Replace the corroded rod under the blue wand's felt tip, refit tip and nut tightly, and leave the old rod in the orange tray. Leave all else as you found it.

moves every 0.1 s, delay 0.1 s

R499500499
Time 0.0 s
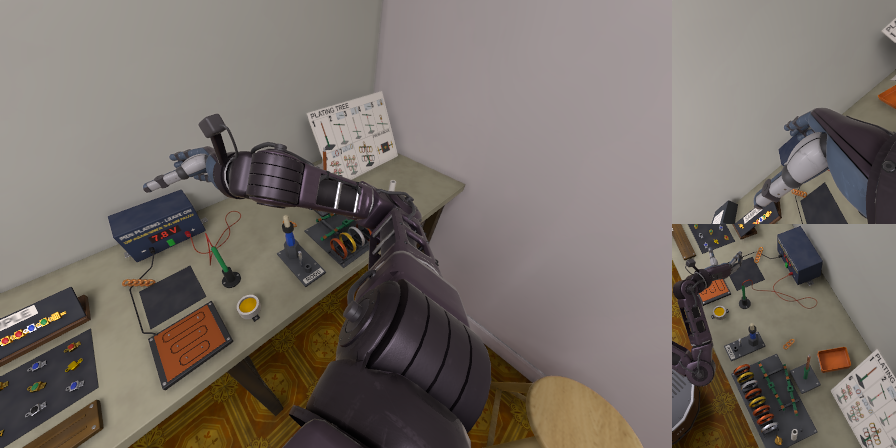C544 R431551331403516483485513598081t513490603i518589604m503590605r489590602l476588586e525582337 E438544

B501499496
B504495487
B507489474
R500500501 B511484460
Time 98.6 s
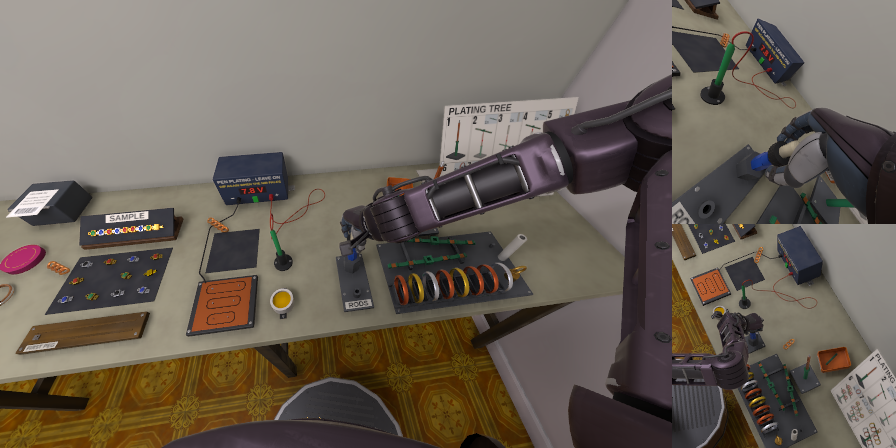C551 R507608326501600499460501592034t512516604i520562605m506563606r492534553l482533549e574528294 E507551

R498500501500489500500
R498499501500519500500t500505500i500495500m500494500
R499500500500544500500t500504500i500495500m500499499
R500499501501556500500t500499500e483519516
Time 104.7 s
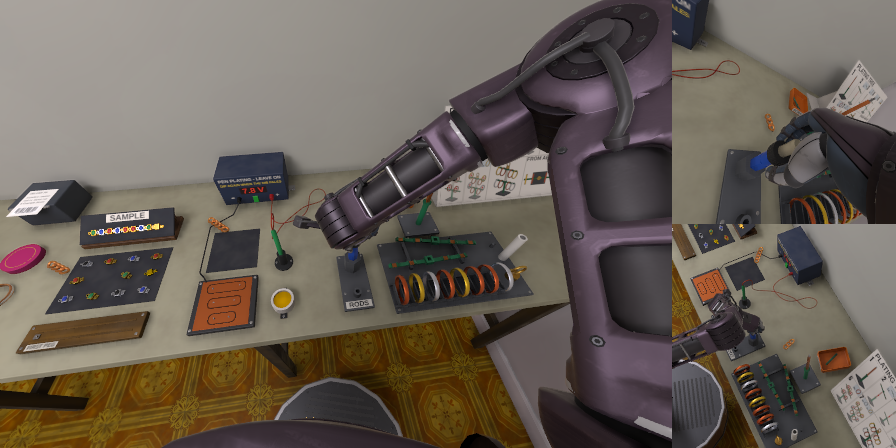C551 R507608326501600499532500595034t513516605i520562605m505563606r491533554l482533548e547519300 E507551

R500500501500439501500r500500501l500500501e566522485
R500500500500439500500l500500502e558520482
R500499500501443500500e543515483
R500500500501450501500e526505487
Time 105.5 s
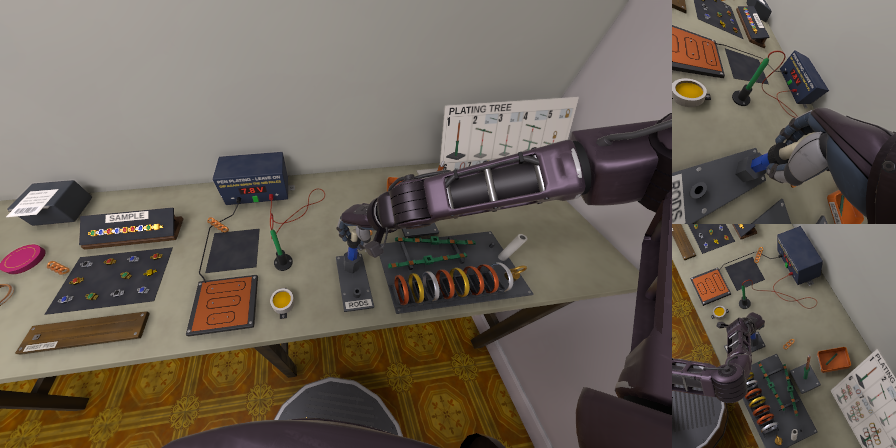C551 R507608326500600500433501574025t513520605i520558605m505558606r492534556l482533550e579531292 E507551

R499499500501560500500t500504500i500495500m500499499e472514520
R498500500501562500500t500503499i499499499m500498499e451494524
R498500499500562499500t501509498i499497499m500495498r500500498l500500499e435473521
R499500500500561499500t502515495i499495498m499492497l501500498e425459513
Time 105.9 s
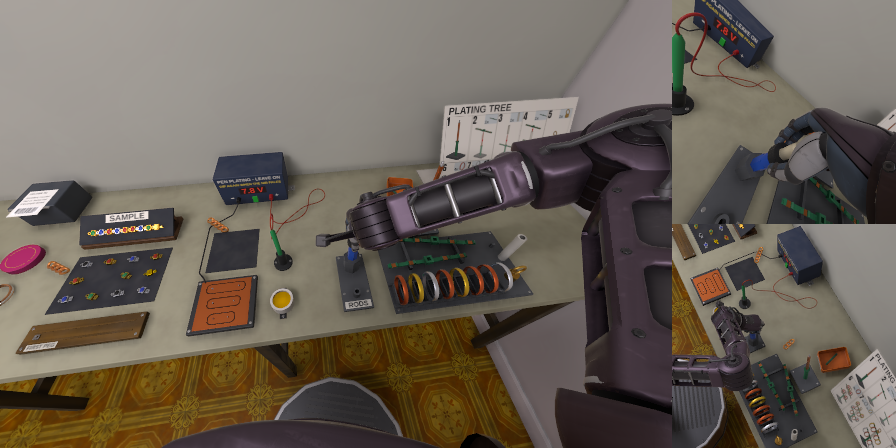C551 R506609326499600500506501600023t512521605i520556605m505558605r492534556l482533550e570537298 E507551

R500499500500562498500t502516495i499493498m499491497r500500497e423461505
R500499500501563499500i499492498m499490497l501500498e432474501
R500499499501562499500r500500498l501500498e445487499
R500499499500562499500r500500498l500500498e453494497
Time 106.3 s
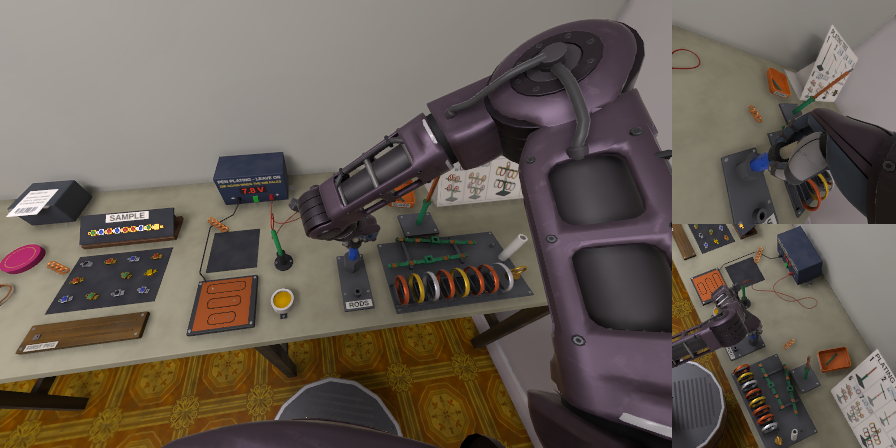C551 R507609326500600500578500563021t513523604i520556605m505557605r492533553l483533548e543523302 E507551

R500499499500558500500m500491497r500500498l500500498e460496496
R499499499500549500500e469499496
R499498498500534500500t500508498i499497499m500496498e480499497
R499499498499518500500t501500500i500501500m500499500r500500501l500500501
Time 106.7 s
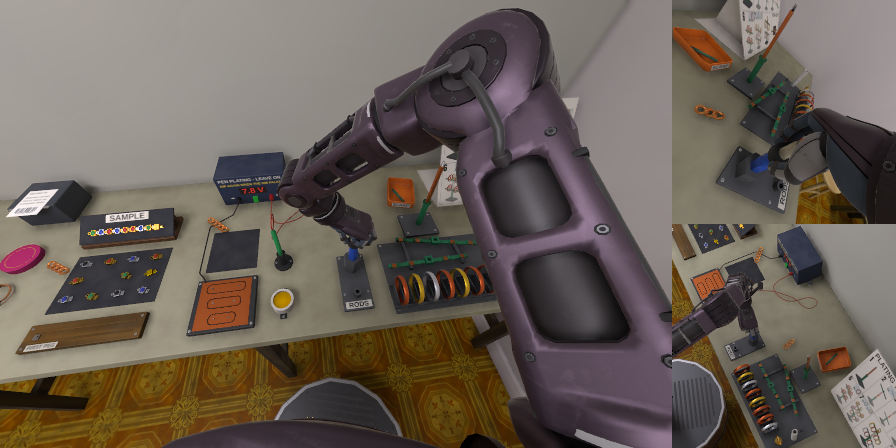C551 R507609326500600500600500502021t513523604i520555605m505557605r492533551l482533546e527522300 E507551

R500499498500498500500t500498500i500502500m500502500
R500500499500478500500t500496500i500504500m500504500e511499501
R500499499500461500500t500496500i500504500m500504500e523500503
R500499499500448500500e535503505
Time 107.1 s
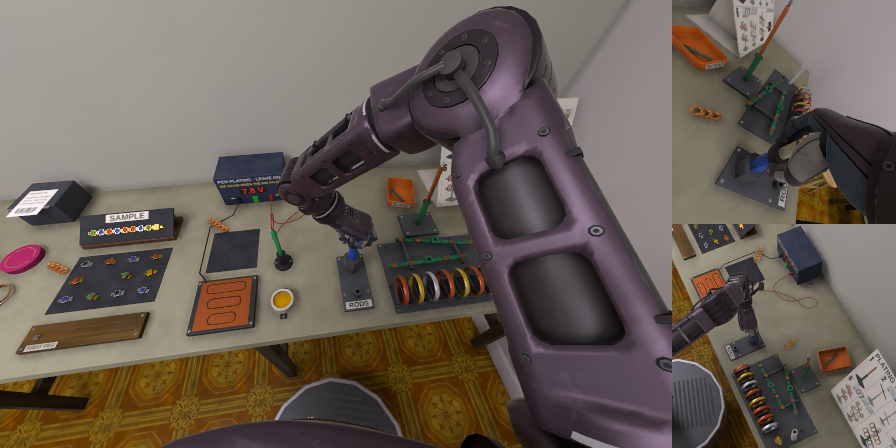C551 R507609326500600500600500504027t514519604i520558605m505560605r492533552l482533546e526521300 E507551

R500500499500442500500i500502500m500502500r500500501l501500501e538501503
R499500499500439500500t499499500i500502500r500500502l500500501e533492497
R499500499500439500500l500500502
R499499499500439500500r500500502l500500502e548499494
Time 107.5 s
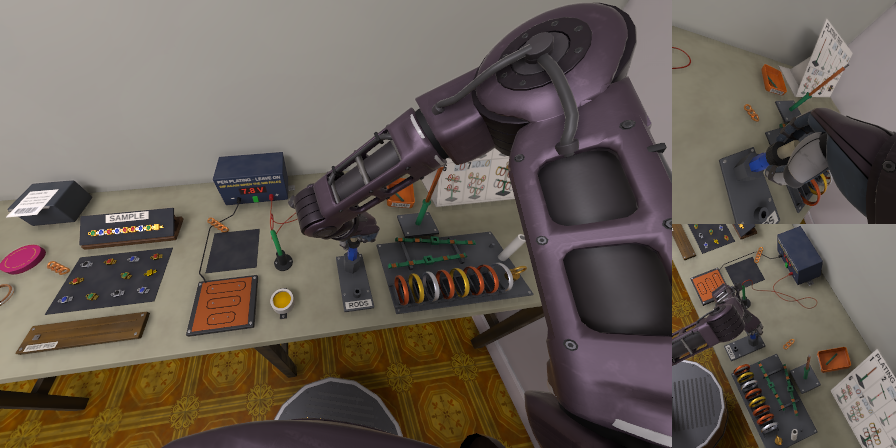C551 R507609326501600500567500574032t513517604i520562605m505562606r492533553l482533547e539521301 E507551

R499499499500439501500e563512494
R500499500500438501500l500500501e570522491
R500500500500439501500r500501501l500500501e565522486
R500500500500439501500e558520482
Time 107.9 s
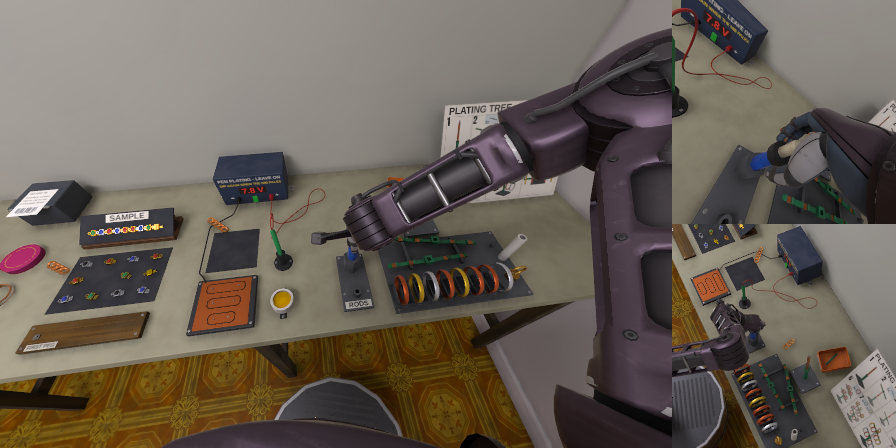C551 R507609326501600499491501600033t513517604i520562605m505562606r492533555l482533549e560523298 E507551

R500500500501443501500e544515482
R500499500501451501500e525507487
R499499501t500504500i500495500m501494500e513508494
R498499501500504500500
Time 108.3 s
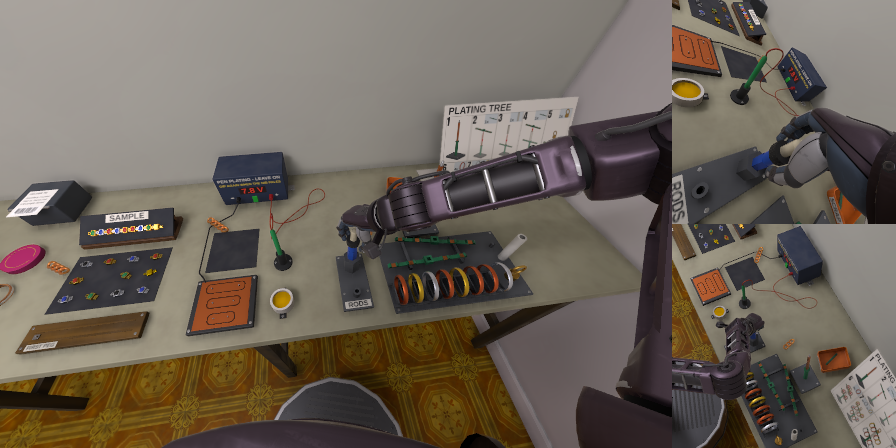C551 R507609326500600500427500569033t513517604i520562605m505562606r492534555l482533550e577529292 E507551

R498501500500533500500t500504500m500494499
R499500500500551500500t500504500i500495500m500494499e489524513
R499499501501559500500m500499500e472514520
R498499500500562500500t500499500i499495500e453493523
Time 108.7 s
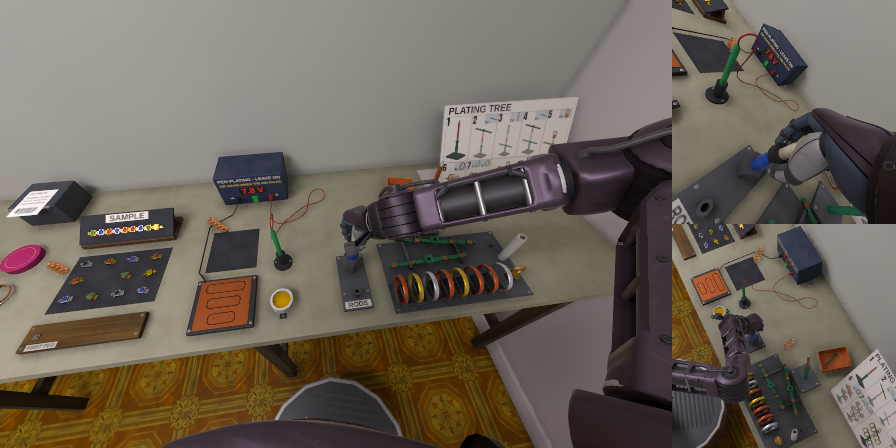C551 R507609326500600499464501593024t513520604i521556605m506557606r492534555l482533550e578536294 E507551

R498500499500562499500t500504499i499499500m499497499e436474521
R499500499500562499500t501511498i499497499m499493498r500500498l500500498e425461514
R500500499501562498500t502517496i499494498m499491497l501500498e423461505
R501499499501563498500i499493498r500500497e431473500
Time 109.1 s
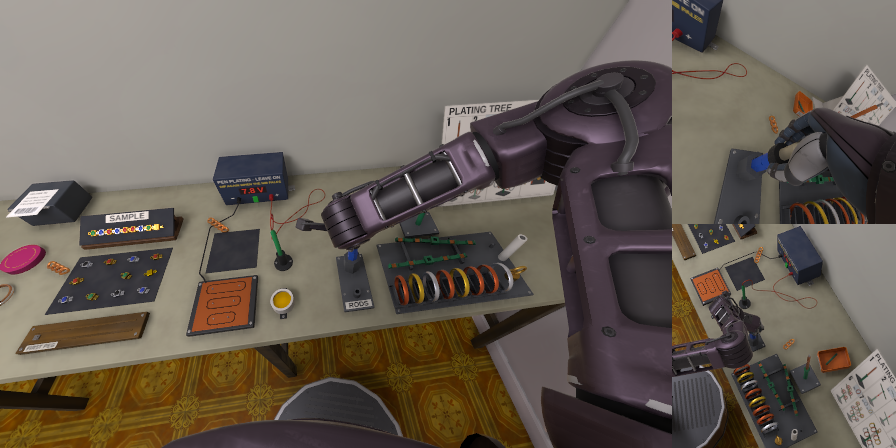C551 R507609326499600499545501590022t512521604i520555605m505557606r492534554l482533549e557530301 E507551

R500499500500563499500t501517495i499491497m500490496l501501498e444488499
R500499500500562499500t501516495r500500498e453493497
R500499499500557500500r500500498l500500498e460496496
R499499498500549500500r500500498l500500498e468498496
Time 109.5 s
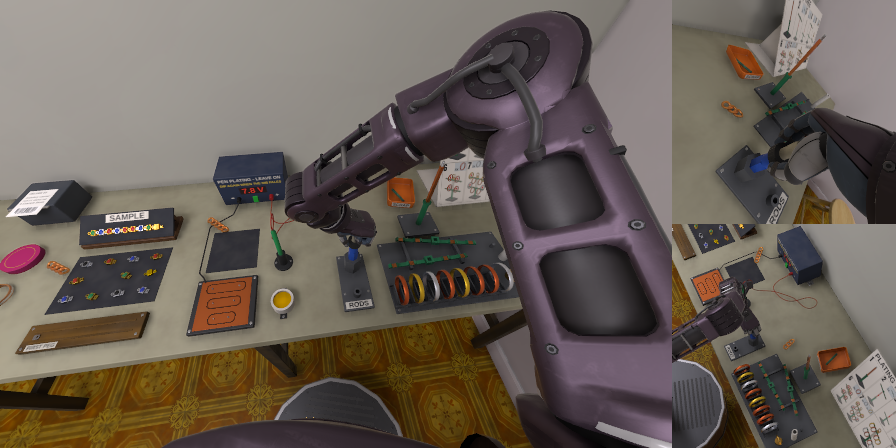C551 R507609326500600500596500526021t513522604i520554605m505556605r492534552l483534547e534522301 E507551

R499499498500534500500e480500497
R499499499500517500500i498493498r500500498l500500498
Rt501514496i499494498m500492497r500500498
Rt500511497i499495499m500493498l500501498
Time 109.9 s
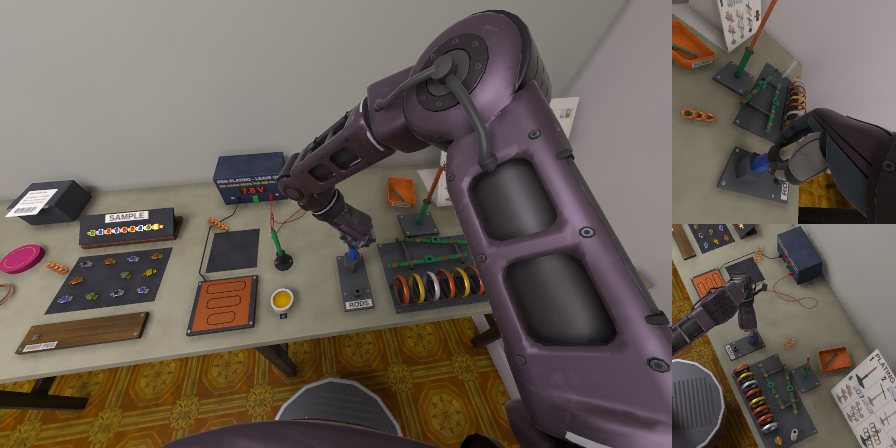C551 R507609326500600500599500486021t513522604i520555605m505556605r492534549l482533544e525522300 E507551

Rr500501498l500501499
Rt500509498i499496499m500494498r500501499
R500499499500500500500t500503499i500498499m500498499r500500501l500499501
R500499498500498500500t500499500i500501500m500501500
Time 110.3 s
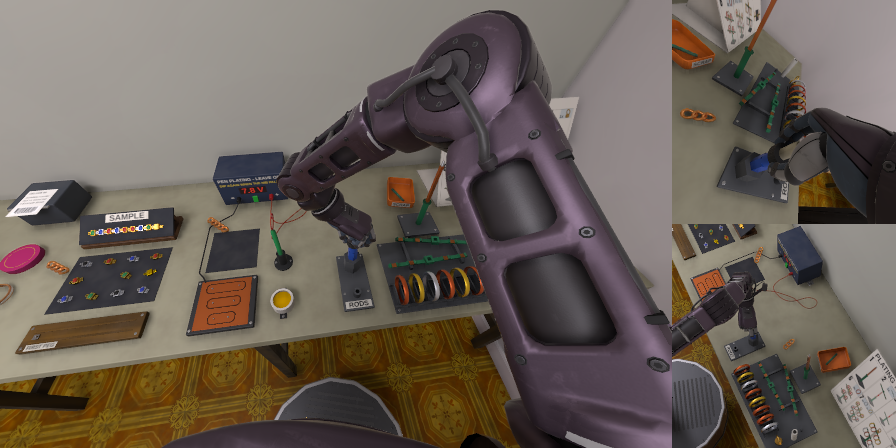C551 R507609326500600500599500486022t512522604i520555605m506557606r492535548l482534543e525522300 E507551

R500499498500486499500t500497500i500503500m500503500e506499501
R500499499500470499500t500496500i500505500m500505500e515499502
R500499499500454500500t500495500i500506500m500505499r500500502l500500502e528501504
R500500499500445501500l500500503e538503504
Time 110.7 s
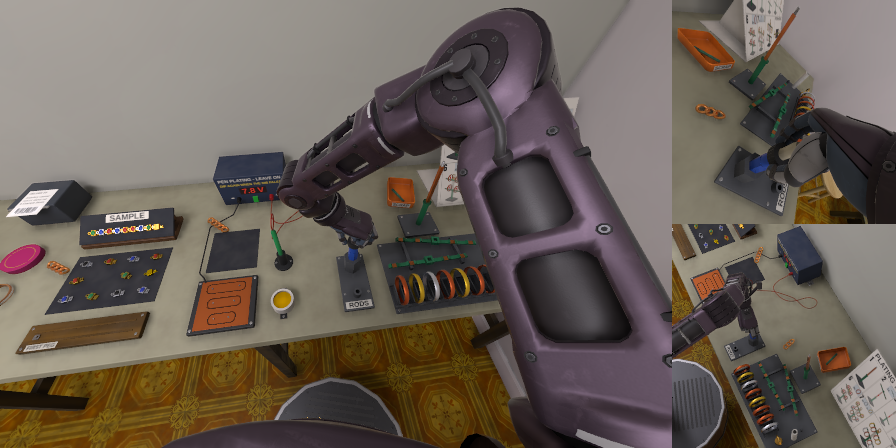C551 R507609326501600500599499512029t513518604i520559605m506561606r492534549l482533544e527522300 E507551

R499500499500440501500t500499500m500501500r499501504l501499503
R499500500501439500500r499500503l501499502
R499499499500438500500r500500503l500499502
R498499498500439500500r500500502e558510496
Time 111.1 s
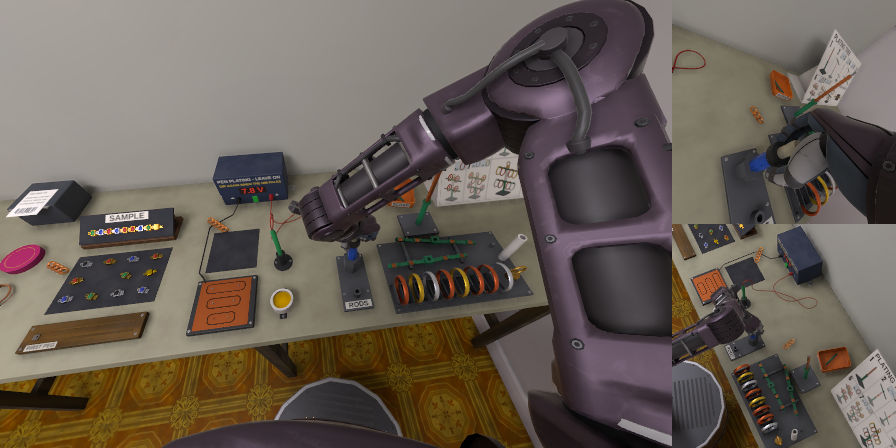C551 R507609326500600500560500580034t513516604i520562605m506563605r491534553l482532548e541520301 E507551

R499499499500438500500r500500502l500500501e571523494
R501500501500440501500e570524488
R501500501500439501500l500501501e560520482
R500500500500440501500e549515481
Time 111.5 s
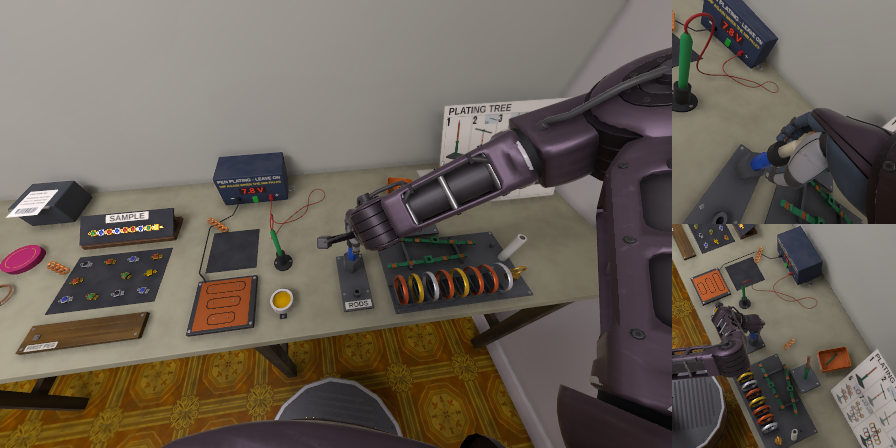C551 R506609326501600499491501600034t513516604i520562605m506562605r492534555l482532549e564526298 E507551

R500500500501447501500e532509485
R499499501501459501500t500505500i500495500m500495500e516504491
R499500501500488501500
R499500501500519500500i500495500m500494500
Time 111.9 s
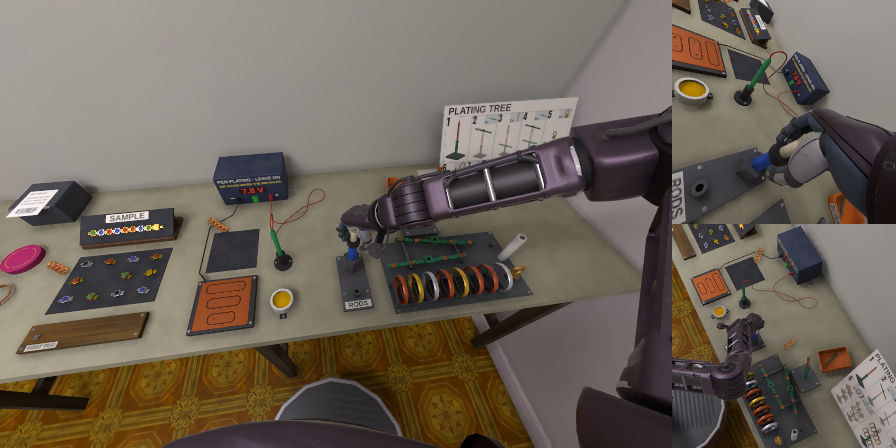C551 R507609326500600500425500567029t513518604i520560605m506560606r492534555l482533550e577529292 E507551

R499500500500544500500t500504500i499495500m500494500
R499499500501556500500t500499500i500495500m500499499e483521516
R498499500500562500500t501500500i500499500m499498499e463504522
R498500499500563499500t501507499i499498499m499495498r500500499e442483524
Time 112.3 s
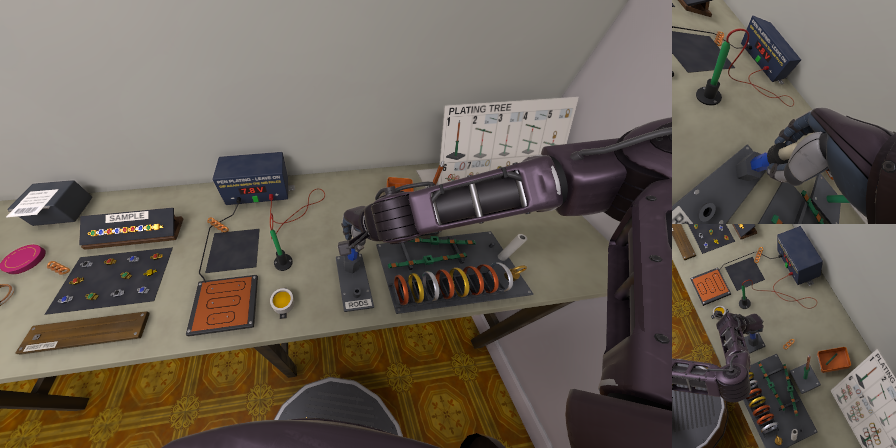C551 R507609326500600500473500596025t512519605i520556606m506558606r492534555l482533550e577537295 E507551

R499500499500563499500t501513497i499494498m499492498r500500497l501500498e429465518
R500500499501562498500t501516496i499492498m500490497e423459510
R500499499501562498500e425465502
R500499499500562499500t500515496i499492498m500490497r500500498l501500498e438481500
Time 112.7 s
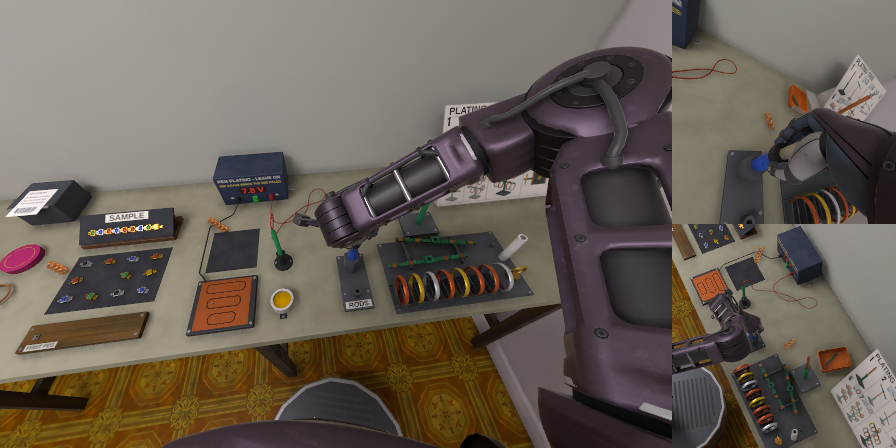C551 R507609326500600499554501584021t513523604i520555605m505557606r492534553l482533548e553527302 E507551

R500499499500563499500r500500498e450491498
R500499499500561500500r500500498l500500498e457496497
R500499498500553499500m499490496r500500498l500500498e465498496
R499499498500542500500t500512497i499495498m499492497e474499496
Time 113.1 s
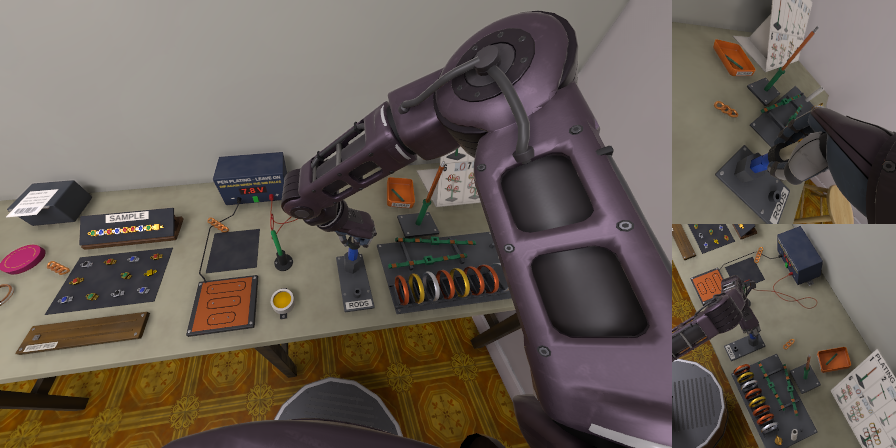C551 R507609326500600500599500517020t513522604i521554605m506556606r492534551l482533546e532522301 E507551

R499499498500525500500t500504499i500498499m500497499r500500501l501500500
R499499498500508500500t500499500i500501500m500501500l500500501
R500499498500488500500t500497500i500503500m501503500e506498500
R500499498500470500500t500495500i500505500m500505500l500500501e516498502
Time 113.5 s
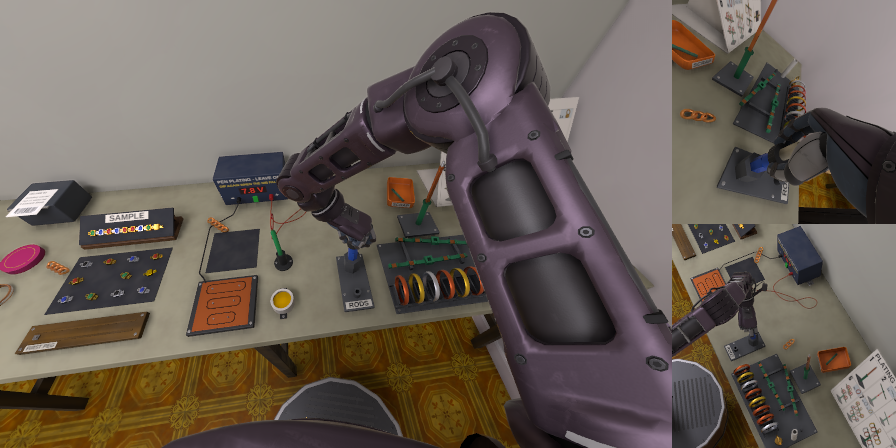C551 R507609326500600500599500488023t513521604i521555605m506558606r492534551l482533546e525522300 E507551

R500499498500454500500t500494500i499507500m500506499r500500502l500500501e528499503
R500500499500444500500m500503499l500500502e537504504
R499500500500439500500t500499500l500500503
R499499500500439500500r500500502e532488495
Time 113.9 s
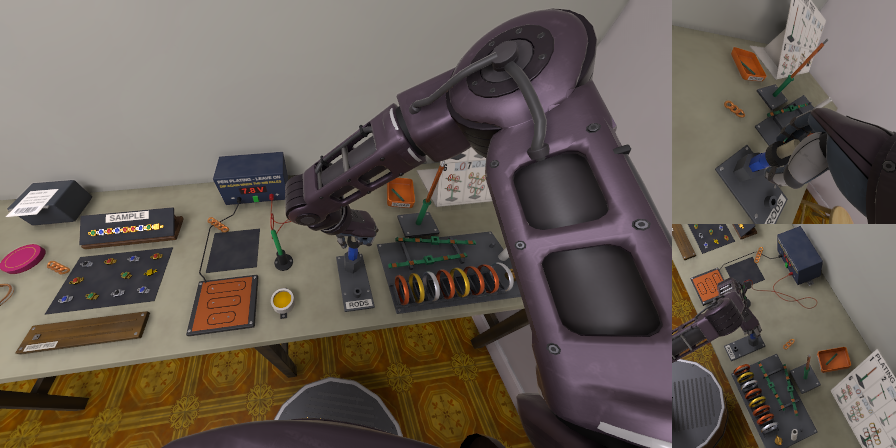C551 R507609326500600500587500549035t513515604i520562605m506563605r492534553l482533547e534522301 E507551

R499499499500439500500e538491494
R499500498500438501500r500500502l500500501e559511496
R500500499500439501500e571523493
R501500500500439501500e569523487
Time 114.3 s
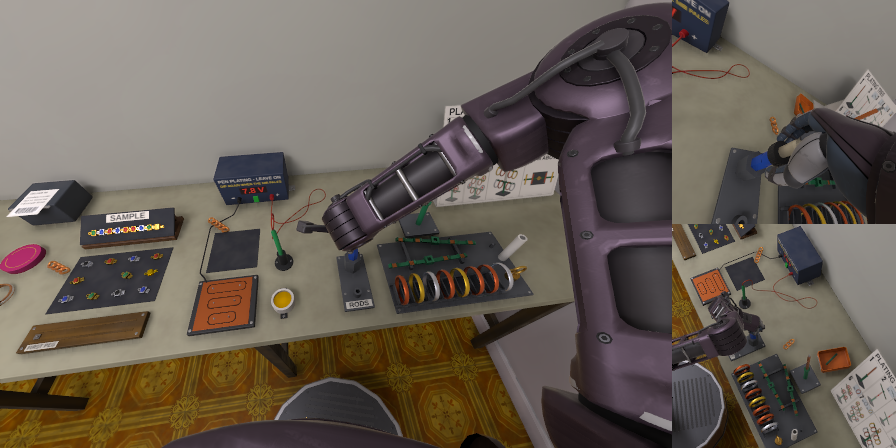C551 R507609326501600499532500595034t513516604i520563605m506563605r492534555l482533549e551521300 E507551

R500500500501440500500e559520483
R499500500501441500500e548515482
R499500500500447501500e533509485
R500499501500460501500t499505500i500495500m499495500e518502490
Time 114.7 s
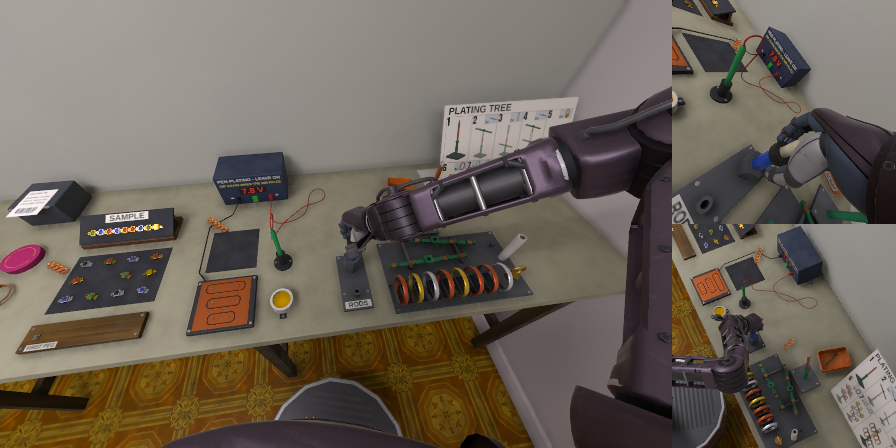C551 R506609325501600500452501587034t513516604i520563605m506563605r492534555l482533550e574528294 E507551

R499499501500488501500
R499500501500518500500t500505500i500495500
R499500500500543500500t500504500i500495500m500495500
R499499501501556500500t500504500i500495500m501500500e483522516
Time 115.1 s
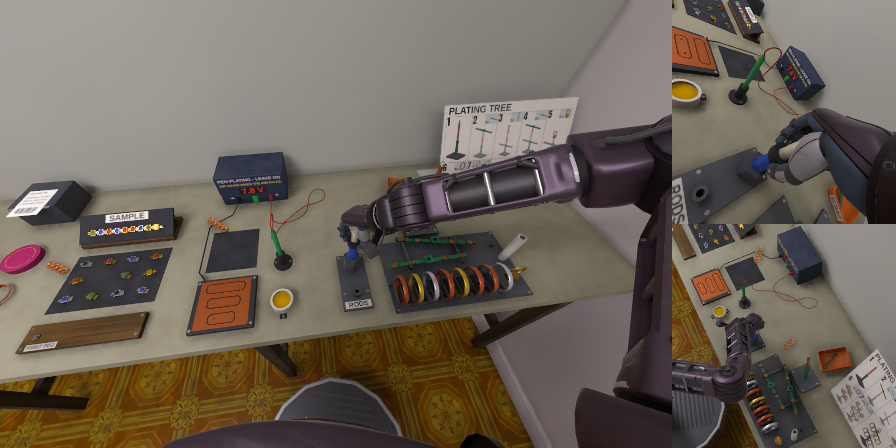C551 R507609326500600499439501579025t512521605i520558605m505559605r492534555l482533550e579532292 E507551

R499499500501562500500t500501500i500499500e463507522
R498500500500562500500t501507498i499498499m500497499r500500499e443483523
R499500499500562499500t502513496i499495498m499493498r500500498l501500498e429466518
R499500500500562498500t502516495i499492498m499491497r500500497e423459510
